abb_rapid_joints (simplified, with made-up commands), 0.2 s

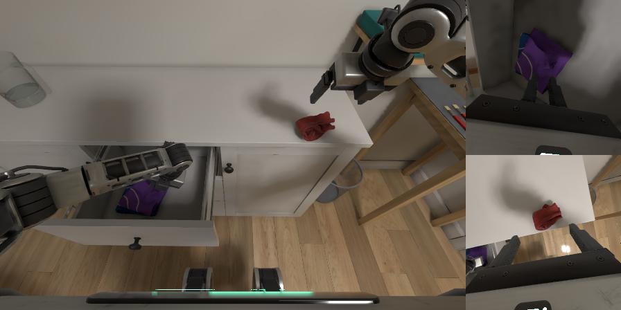R joints 59 53 -49 118 59 -97 52, 476 -242 970, 43 -1 -91, -2 -100 0, 100. L joints 43 30 -80 82 32 -98 56, 402 256 667, 1 54 -84, -2 -84 -54, 21. Torso joints 388. Base. Head 0 54. Camera 113 0 1251, 58 0 -81, 0 -100 0
T_ROB_R: MoveAbsJ [59.0,53.2,-48.6,117.5,59.4,-96.9,52.0], v10, fine, tool0;
T_ROB_R: g_MoveTo 99.6;
T_ROB_L: MoveAbsJ [43.0,30.1,-80.3,82.3,32.2,-98.0,56.1], v10, fine, tool0;
T_ROB_L: g_MoveTo 21.0;
Set_torso [388.3];
Set_base [0.0,0.0,0.0];
Set_head [0.0,54.3];

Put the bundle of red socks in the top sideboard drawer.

T_ROB_L: MoveAbsJ [43.5,31.4,-78.7,86.1,33.7,-99.5,56.0], v100, fine, tool0;
T_ROB_L: g_MoveTo 26.0;
Set_base [-0.1,0.0,0.0];
